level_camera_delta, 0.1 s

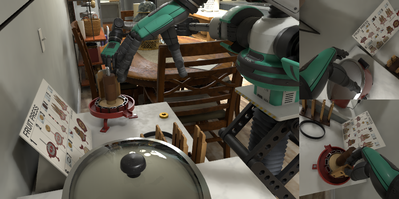R -173 372 1131, -1 100 -5, -27 -5 -96, 5, tips 15 38 124, 23 58 125, 6 58 125, -10 42 56, -22 41 51. L 1 162 483, 0 100 1, 100 0 -3, 96, tips 15 12 123, 21 -106 124, 4 -106 125, -13 -107 122, -28 -104 102. Base. Camera 591, -1 42 91, 100 3 0

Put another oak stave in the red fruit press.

R500504499500500500495t502518493i499491496m499491495r500500500l501499501 L500500500 B500500500
